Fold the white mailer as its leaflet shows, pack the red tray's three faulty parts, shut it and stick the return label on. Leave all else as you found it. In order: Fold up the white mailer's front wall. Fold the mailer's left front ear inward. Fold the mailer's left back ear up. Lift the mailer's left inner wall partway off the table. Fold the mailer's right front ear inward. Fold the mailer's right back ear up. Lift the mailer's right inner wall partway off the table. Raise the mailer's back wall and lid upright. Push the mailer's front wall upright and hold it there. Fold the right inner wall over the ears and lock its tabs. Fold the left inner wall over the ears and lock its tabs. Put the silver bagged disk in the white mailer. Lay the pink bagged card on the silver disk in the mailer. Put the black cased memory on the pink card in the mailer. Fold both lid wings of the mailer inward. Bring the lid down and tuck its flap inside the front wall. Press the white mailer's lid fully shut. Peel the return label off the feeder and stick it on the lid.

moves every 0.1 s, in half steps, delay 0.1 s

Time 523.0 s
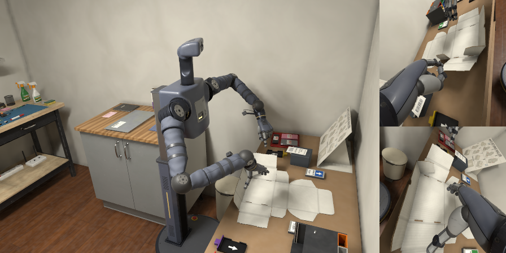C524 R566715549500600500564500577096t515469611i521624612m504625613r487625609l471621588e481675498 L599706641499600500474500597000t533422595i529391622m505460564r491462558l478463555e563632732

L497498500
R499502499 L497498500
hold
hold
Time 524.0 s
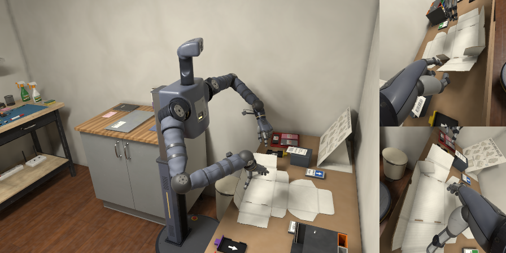C524 R566715549500600500564500577096t515469611i521624612m504625613r487625609l471621588e481675498 L598706641499600500474500596000t533437611i527385618m505459577r490464565l478464557e562632733

Lt486564485m499429511r497410519l488414521
Lt494533483r501436493l491426494
Lt498513490m500482493r501475489l498462482
Lr501493496l502489490
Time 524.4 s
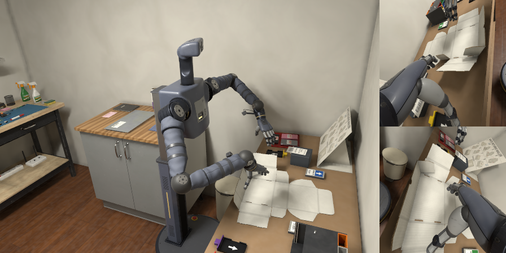C524 R566715549500600500564500577096t515469611i521624612m504625613r487625609l471621588e481675498 L598706641499600500474500597096t517533610i521371608m504376611r487373607l468384592e563632733

Ll502494493
Rt505503502i501501499m500501500 Ll500496495
Rt533524508i502506496m500505500r500501500 Lt499500498m500499500
Rt559555501i503510493m500514498r499505498l498500499 Lt498500499
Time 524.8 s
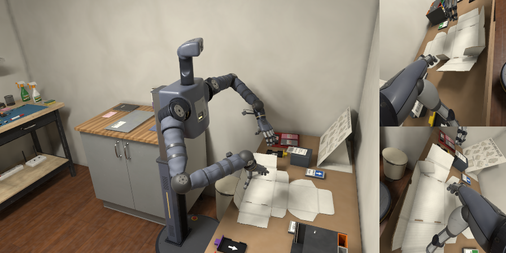C524 R566715549500600500564500577096t518471612i521625611m504625613r487625609l471621588e481675498 L598706641499600500474500597096t517537607i521371607m504370608r488369605l470376585e563632733

Rt560584482i504513490m500520495r497512494l494501498
Rt528597462i504510491m500521490r496514492l492501498
Rt489584459i503507494r496513491l492503496
Rt472552475i501504497l494503496
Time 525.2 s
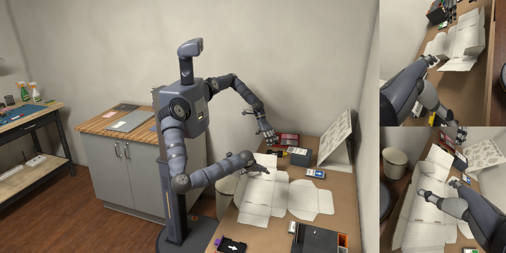C524 R566715549500600500564500577062t586567590i526639601m504649605r484639602l465620590e481675498 L598706641499600500474500596096t515536606i521371607m504370608r488369605l469375583e563632733

Rt477521492i500501500m500501500
Rt488501506i501493507m500481514r500491508l498500499
Rt491490514i502481516m500424521r503445523l502477515
Rt485483518i502476518m501393484r507402499l511434511
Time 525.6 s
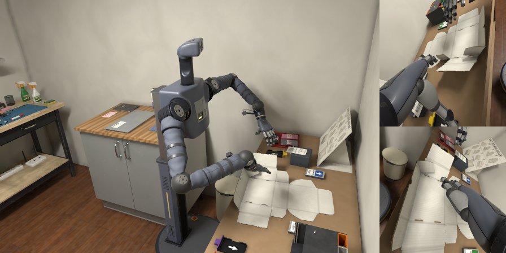C524 R566715549500600500564500577024t558600578i527637603m504640613r482638604l460620589e481675498 L598706641499600500474500596096t515536606i521371607m504370608r488369605l469375583e563632733

Rt476481513i502481512m501414448r507409456l517419477
Rt481487507m501462446r507450441l512444454
Rt489492502i500492504r502489462l508481457
Rt497498501
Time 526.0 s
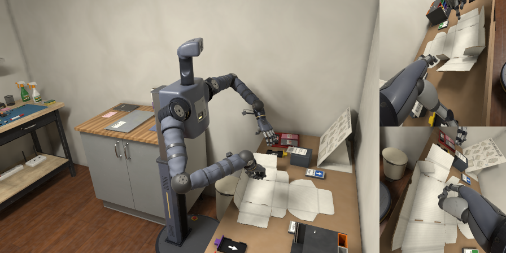C524 R566715549500600500564500577000t534581594i529615618m505540571r490537567l476537566e481675498 L598706641499600500474500596096t515536606i521371607m504370608r488369605l469375583e563632733

Rt500498501m500501494r500501494
R486504494500502500500t500499500l501501498e486490492 L496496476t500495505i500505505m500505505r500506505l501504505
R463508486 L489492435
R446514477500504500500 L484488402i500506505m500505504r500506505l502505505
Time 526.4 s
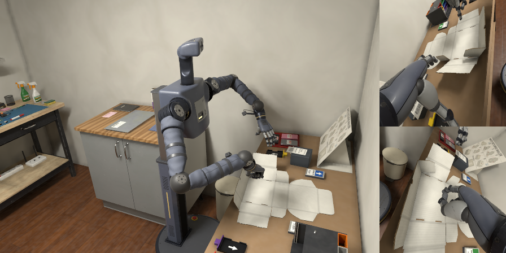C524 R564715548499600500564501577000t533579595i529610621m505540564r490538559l478537555e480674497 L598706637499600500474500596096t515534609i521373610m504372611r488372607l470377586e563633732

R442514473 L483486393t500497502i500505503m500505503r500504503l501504504
R442514476501504501500 L482490394500504500500t500497502m500504503
R443514477 L480496395500512500500t500497502
R443514477500504500500 L479506402499520499500t500499501m500499500
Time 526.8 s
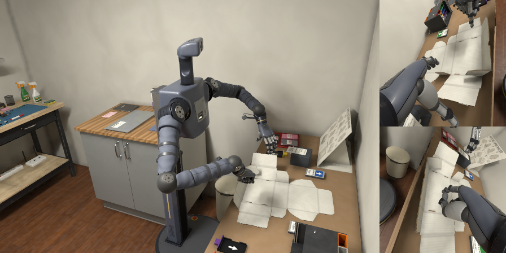C524 R551718543499600500566500575000t533578594i529610621m505540564r490538558l478538554e466670494 L594703614499600500476500597096t515530612i521379614m504378615r488377611l471381591e573650719

R442514476 L476516411499530499500t500496502i500504502m500502500e540544418
R442514476500504500500 L475522421500536500500t500501500i500499500m500501500
R442514476 L476522431500538500500t500496502i500502501m500502501
R443516477500504500500 L477524435499538499500t500501499i500498499m500499500
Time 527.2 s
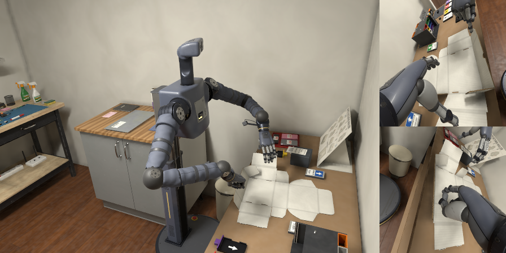C524 R540721539500600500568500573000t533578594i529610621m505540564r490538558l478538554e453662491 L589706597499600500495500600096t515527614i521381615m504379615r488377611l471382591e582661700

R443516477 L477528435499536499500m500499500
R446518480500506500500 L479542436500534500500t500502499
R456524484500514500500 L480564441499532501500
R469530492501518501500 L483584452499524501500
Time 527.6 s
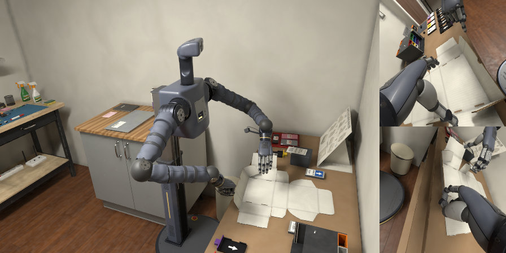C524 R527725533500600500571500570000t533578594i529610621m505540564r490538558l478538554e443650488 L584715581499600501526500597096t515527614i521379614m504378615r488377611l471382591e586666684

R483532500501520501500 L490598470499512499500
R494530506500522500500 L496594487
R500530508499522499500 L496582496
R503530508500522500500 L499564499
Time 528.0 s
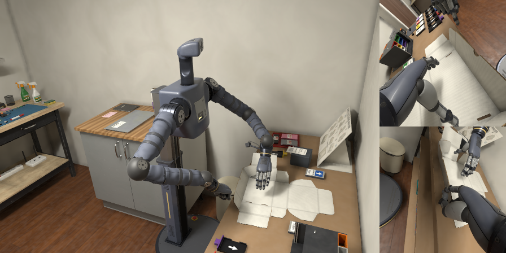C524 R524732533500600501581500558000t533578594i529610621m505540564r490538558l478538554e440649489 L582735575500600500534500594096t515528614i521379614m504378615r488377611l471382591e582675675

R503530506500524500500 L499552499
R503530506499524501500 L500546500
R501530507499522501500 L500544500
R501522507499516499500 L499534501
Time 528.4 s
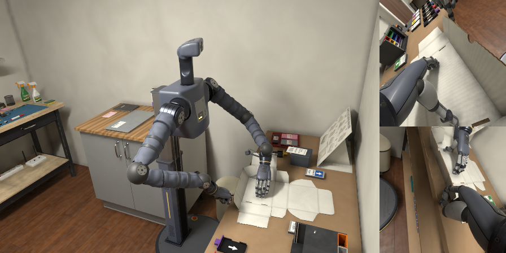C524 R524738535499600501589501545000t533578594i529610621m505540564r490538558l478538554e437657493 L581746575500600500534500594096t515528614i521379614m504378615r488377611l471382591e579679672

R500510503499508499500
L499530504t500499501m499498500
R506502497 Lt500495503i500502501m499499501
Lt500492504i500504502m499500501
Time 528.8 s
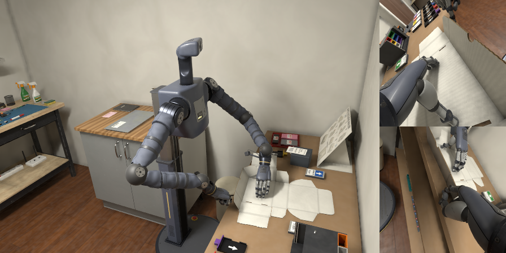C524 R524741536500600500593500538000t533578594i529610621m505540564r490538558l478538554e435660497 L581746574501600498534502594096t516529613i521379614m505377613r488377611l471382591e578680672

R514504492 Lt500490505m499502502
R534508477 L499532507t499489506i500505502
R548504469500500503500
R554490472500500506500 Lt500488506
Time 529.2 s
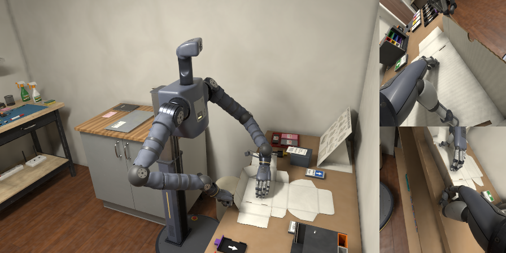C524 R527742534500600500593500538000t533578594i529610621m505540564r490538558l478538554e438662496 L581747574501600498534501594096t515529613i521380614m505377613r488377611l471382591e578680672

R555478479499494507500 Lt500486507i500505503
R558474487497482508500 Lt500485507i499506503m499503502
R559474494494472508500
R561476504494470508500
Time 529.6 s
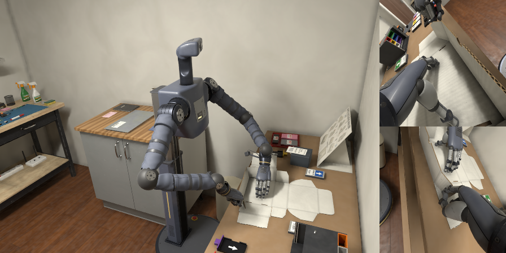C524 R539737529494600497589506546000t533578594i529609622m505540564r490538558l478538554e447665494 L581747574501600498534501594096t515529613i521380614m505377613r488377611l471382591e578680672

R559482514497468508500 Li500506503
R557488525496466507500i500502499
R551496534496468504500
R541504541497470503500
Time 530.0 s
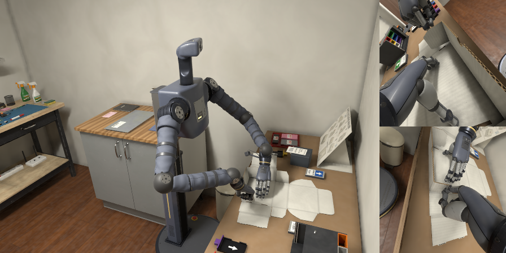C524 R550733533491599491574513566000t533578594i529608622m505540564r490538558l478538554e463671495 L581747574501600499534501594096t515529613i521380614m505377612r488377611l471382591e578680672

R524514547500476503500i500503498
R506520551501486501500
R493522547i501503499
R483520537i501501500
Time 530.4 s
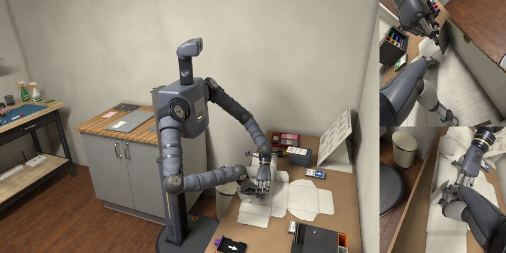C524 R554736544491599490563514576000t533578594i528610621m505540564r490538558l478538554e473676498 L581747574501600499534501594096t515529613i521380614m505377612r488377611l471382591e578680672

R487504516
R503474483i501500500 Lt500487506i500505502
R508452460
R499444459500504500500
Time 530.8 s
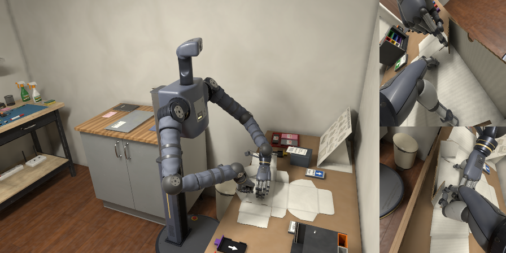C524 R552733545491599490564514576000t533578594i529611621m505540564r490538558l478538554e472677499 L581747574501600499534501594096t515529613i521379614m505376612r488377611l471382591e578680672

R480440466500510500500 Lm499503503
R466432472501514501500i500499501
R484444462500516503500 Lt500488506
R527474439499516504500
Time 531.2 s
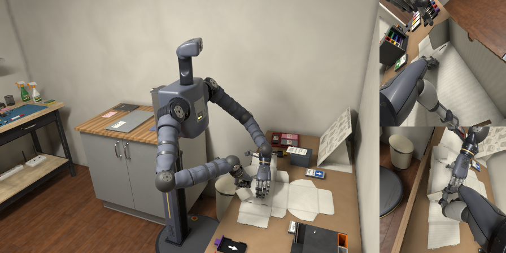C524 R547719538491599490570514571000t533578594i529611621m505540564r490538558l478538554e465668493 L581747574501600499534501594096t515528613i521379614m505376612r488377611l471382591e578680672

R562500424499516504500
R579512421499516504500
R582516421497514503500 Lt500486507i500505503
R581518419497514503500 Lm499503502
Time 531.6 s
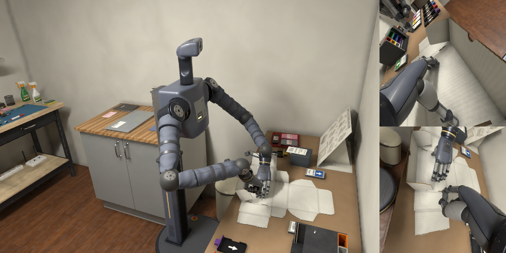C524 R559719522487599490577516562000t533578594i529610622m505540564r490538558l478538554e470667491 L581747574501600498534501594096t515529613i521380614m505377613r488377611l471382591e578680672

R576526424497514503500 Lt500485507
R572540428497512503500 Lt500486507
R557562446499508501500
R531586472497504500500
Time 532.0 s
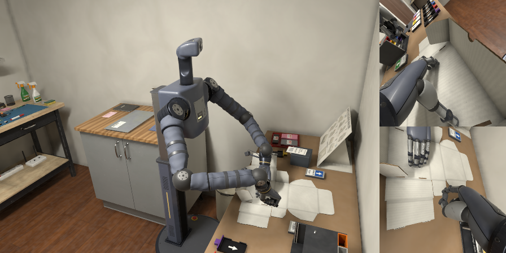C524 R574725507484598491582519554000t533578594i529610622m505540564r490538558l478538554e484669494 L581746574501600498534501594096t515529613i521380615m505377613r488377611l471382591e578680672

R511592492497502500500 Lt500487506
R503578500
R503550503
R503524500 Lt500488506i500505502
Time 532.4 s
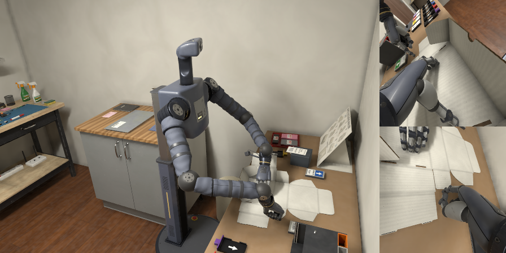C524 R576742505483598490583520552000t533578594i529610622m505540564r490538558l478538554e489674500 L581746574501600499534501594096t515528613i521380615m505376613r488377611l471382591e578680672

Lt500489505i500504502m499503502
Lt500490505
Ri499501499
R506510508
R513510524
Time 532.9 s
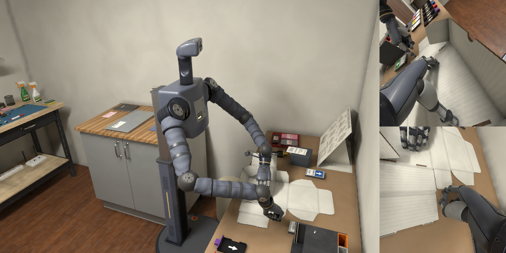C524 R576742505485598490583518553000t533578594i529610622m505540564r490538558l478538554e489675500 L581747574501600499534501594096t515529613i521379614m505376612r488377611l471382591e578680672

R511512525504500496500 Lt500489506
R504520516514498483500 Lt500488506
R497526508518498473500 Li500505502
R497528506521498470500i504510497 Lt500487506
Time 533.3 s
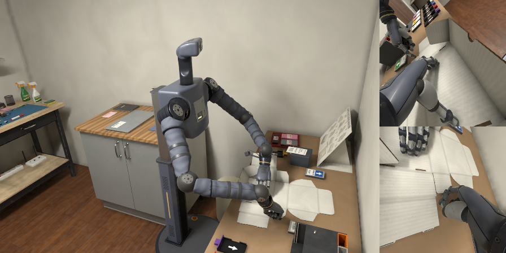C524 R577743508491600495584510553000t533578594i524601624m505540564r490538558l478538554e486677501 L581747574501600498534501594096t515529613i521380615m504377613r488377611l471382591e578680672

R499518507518498473500i504511497
R503504508516498476500i505512496 Lt500486507i500505503
R506488511511498483500i508512496
R508478517508498492500i509515495
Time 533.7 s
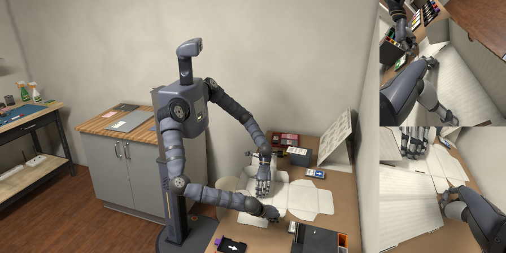C524 R577746508511599506584487552000t533578594i524602624m505540564r490538558l478538554e478681503 L581747574501600499534501594096t515529613i521380614m505376612r488377611l471382591e578680672

R506480511501496501500i507515495
R500490497493496513500i508518493 Lt500487506i500504502
R501500490487496521500i509517493
R504508490487498524500i509514493
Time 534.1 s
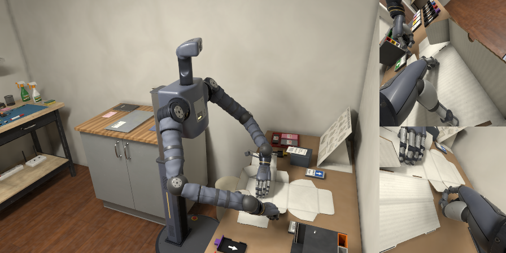C524 R576741508513599508584484552000t533578594i527607623m505540564r490538558l478538554e477680502 L581746574500600498534501594096t515529613i521380615m504377613r488377611l471382591e578680672

R506516494487498524500 Lt500489505
R506520500487498524500 Lt500490505i500504502
R508516508489498520500 Lt500491505
R510510518i503507496
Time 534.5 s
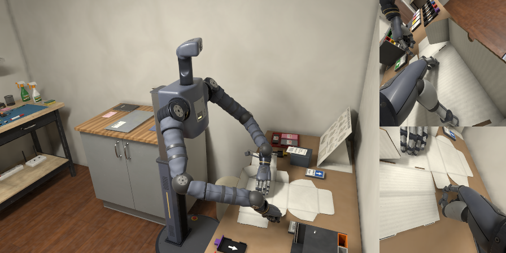C524 R576744505497600498585504553000t533578594i531613620m505540564r490538558l478538554e483677500 L581746574501600499534501594096t515528614i521379614m505376612r488377611l471382591e578680672

R510506524504498496500i503507497
R506512520513498482500i503507497 Lt500488506i500504502
R504512516518496473500 Lt500487506i500504502
R504510516521496470500 Li500505502
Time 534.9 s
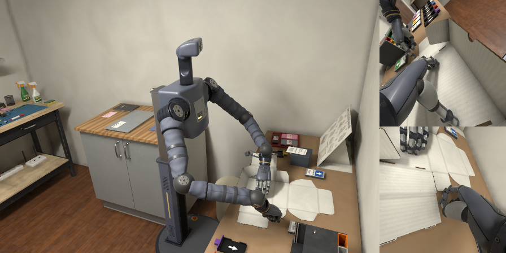C524 R576745506499600499585501552000t533578594i528607622m505540564r490538558l478538554e482678501 L581747574501600498534501594096t516530613i521380615m504377613r488377611l471382591e578680672

R506500517517498477500i507512494
R508486523i507514494e487500499 Lt500487506
R511474528501496499500i508515493
R513468533499496504500
